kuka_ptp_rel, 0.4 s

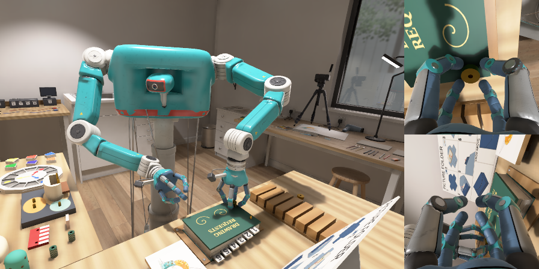R joints 29 12 -68 77 -73 -39 -31, 499 38 109, 88 48 -3, -33 55 -77, 20, tips 0 -17 123, 17 0 123, 0 17 123, -17 0 123. L joints 67 42 -91 82 79 -63 117, 474 216 55, 0 1 -100, -51 -86 -1, 35, tips 0 25 123, 24 0 123, 0 -24 123, -24 0 123. Torso joints 558. Base. Camera 1086 -28 477, -94 20 -29, 19 98 5

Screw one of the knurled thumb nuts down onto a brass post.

R: PTP_REL {A1 0.00, A2 0.03, A3 0.03, A4 0.14, A5 0.14, A6 0.00, A7 -0.17}
R: GRIP(20.0)
L: PTP_REL {A1 -1.99, A2 -0.07, A3 3.28, A4 0.15, A5 -2.37, A6 -2.44, A7 47.44}
L: GRIP(24.6)
L: SET_thumb({thumb_x 0.0, thumb_y -5.1, thumb_z 0.0})
L: SET_index({index_x -5.1, index_y 0.0, index_z 0.1})
L: SET_middle({middle_x 0.0, middle_y 5.4, middle_z 0.0})
L: SET_ring({ring_x 4.3, ring_y 0.0, ring_z 0.0})
